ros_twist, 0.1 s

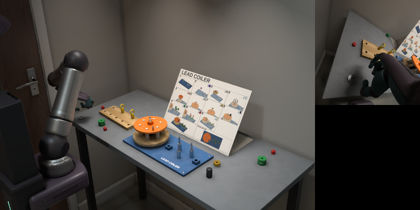R 415 368 855, 0 0 -100, 92 -39 0, 23, tips 16 21 107, 17 73 108, 6 43 75, -10 40 66, -21 39 59. Base. Camera -463 -1225 1733, 59 68 -44, 74 -68 -5

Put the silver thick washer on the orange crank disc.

twist: {linear: {x: -0.013, y: 0.029, z: -0.057}, angular: {x: -0.06, y: 0.05, z: -0.27}}
gripper: {position: 0.023}
thumb: {thumb_x: 0.000, thumb_y: 0.000, thumb_z: 0.000}
index: {index_x: 0.000, index_y: 0.000, index_z: 0.000}
middle: {middle_x: 0.000, middle_y: 0.000, middle_z: 0.000}
ring: {ring_x: 0.000, ring_y: 0.000, ring_z: 0.000}
little: {little_x: 0.000, little_y: 0.000, little_z: 0.000}
cmd_vel: {linear: {x: 0.000, y: 0.000}, angular: {z: 0.00}}
